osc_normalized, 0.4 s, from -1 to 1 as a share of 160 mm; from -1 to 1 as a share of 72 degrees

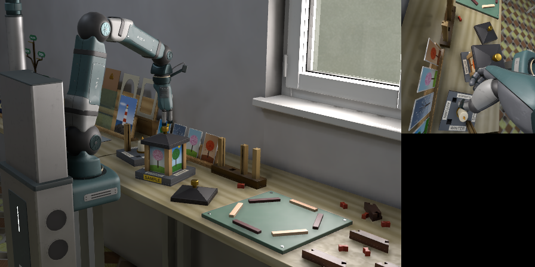R 478 150 181, 33 51 -80, -43 -67 -61, 28, tips 15 28 125, 23 70 97, 5 72 103. Base. Camera -761 -1630 710, 60 76 -26, 79 -62 1

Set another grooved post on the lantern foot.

[0.217, -0.650, -0.001, 0.000, 0.003, -0.223, 0.43, 0.000, 0.000, 0.000, 0.000, 0.000, 0.000, 0.000, 0.000, 0.000, 0.000, 0.000, 0.000]
